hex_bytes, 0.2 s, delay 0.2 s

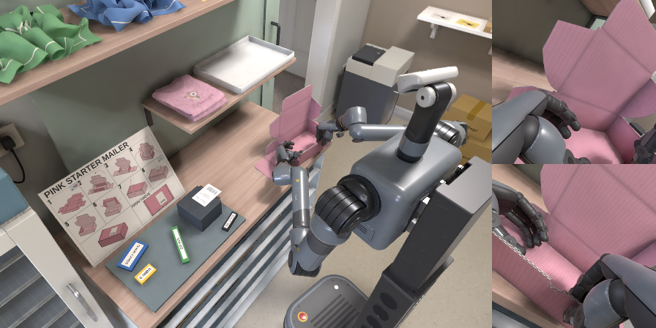R 335 1022 1161, -4 100 2, -71 -5 71, 0, tips 17 39 123, 24 52 124, 6 52 124, -13 51 121. L 217 1025 1118, 71 34 61, 65 1 -76, 37, tips 17 -21 123, 26 -75 125, 6 -75 124, -15 -75 121. Base. Camera 1933, 0 71 71, 100 0 0

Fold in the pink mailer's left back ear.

800800800800800800FFF80080080080080080080080080080080080075A7745CB80080080093B800800800800800800800800800800800800800800800
